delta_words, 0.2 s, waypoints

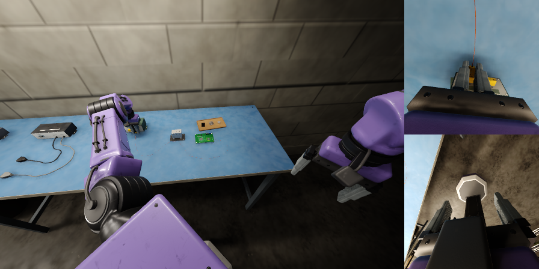R 294 328 153, 0 100 0, 74 0 -67, 94. L -431 617 628, 0 100 -2, -100 0 -10, 15. Base. Camera 654, 0 72 70, 100 0 0

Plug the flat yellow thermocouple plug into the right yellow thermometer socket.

R left 1 away 2 tipaway 0 L left 1 away 8 tipaway 1 close 15 B500500500
